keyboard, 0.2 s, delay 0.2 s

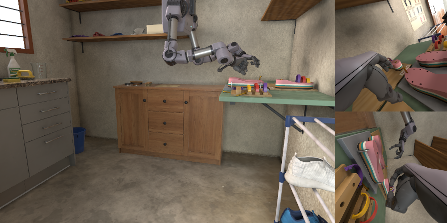R 497 70 1421, 75 66 -4, 33 -32 89, 5, tips 15 32 109, 22 61 110, 5 44 74, -11 40 66, -27 38 60. L 657 42 1762, 14 92 -38, -60 38 70, 74, tips 15 -2 125, 25 -91 126, 5 -91 125, -11 -40 66, -27 -38 59. Base. Camera 1049, 0 22 98, 100 0 0

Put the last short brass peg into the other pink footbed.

R> a43 f21 s9 j5 x1
